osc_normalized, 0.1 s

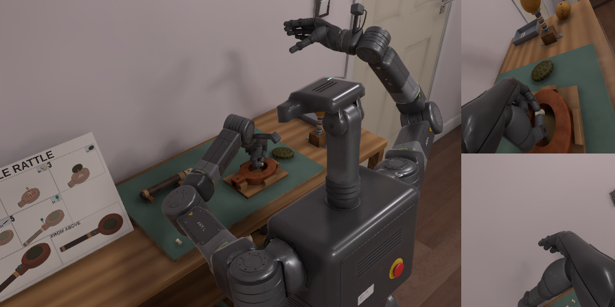R 469 -296 464, 64 72 -25, 77 -61 20, 96, tips 15 -12 123, 21 106 124, 4 106 125, -13 107 122, -28 104 102. L 506 -217 51, -5 -2 -100, -46 89 0, 1, tips 18 -34 107, 19 -55 108, 6 -45 65, -10 -42 58, -22 -42 52. Base. Camera -379 615 950, 64 -51 -57, -65 -76 -3

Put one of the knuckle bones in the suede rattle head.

[0.000, 0.000, 0.000, 0.000, 0.000, 0.000, -1.00, 0.000, 0.000, 0.000, 0.000, 0.000, 0.000, 0.000, 0.000, 0.000, 0.000, 0.000, 0.000, 0.000, 0.000, 0.000, 0.003, 0.001, 0.002, 0.000, 0.000, 0.000, 0.94, 0.000, 0.006, 0.000, -0.002, -0.008, 0.001, 0.000, 0.000, 0.000, 0.000, 0.000, 0.000, 0.000, 0.000, 0.000, 0.000, 0.000, 0.000]
